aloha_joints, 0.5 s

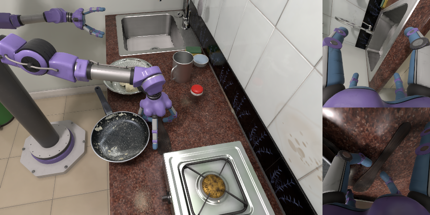R joints 61 21 20 36 -92 31, 753 -539 830, 9 -5 -99, 92 -38 10, 40, tips 0 -30 163, 145 0 159, 0 30 163, -145 0 159. L joints -18 19 112 44 -18 54, 617 284 905, 96 -21 -20, -27 -91 -32, 195, tips 0 110 179, 110 0 179, 0 -110 179, -110 0 179. Camera 581 -1064 1634, 20 59 -78, 95 -31 2
[-0.309, 0.326, 1.947, 0.762, -0.311, 0.937, 1.00, 0.000, 0.110, 0.179, 0.110, 0.000, 0.179, 0.000, -0.110, 0.179, -0.110, 0.000, 0.179, 1.073, 0.359, 0.342, 0.625, -1.601, 0.537, 0.20, 0.000, -0.030, 0.163, 0.145, 0.000, 0.159, 0.000, 0.030, 0.163, -0.145, 0.000, 0.159]

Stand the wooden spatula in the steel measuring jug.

[-0.309, 0.327, 1.946, 0.763, -0.311, 0.936, 1.00, 0.000, 0.110, 0.179, 0.110, 0.000, 0.179, 0.000, -0.110, 0.179, -0.110, 0.000, 0.179, 1.076, 0.357, 0.317, 0.612, -1.572, 0.523, 0.20, 0.000, -0.030, 0.163, 0.146, -0.001, 0.158, 0.000, 0.030, 0.163, -0.146, 0.000, 0.157]
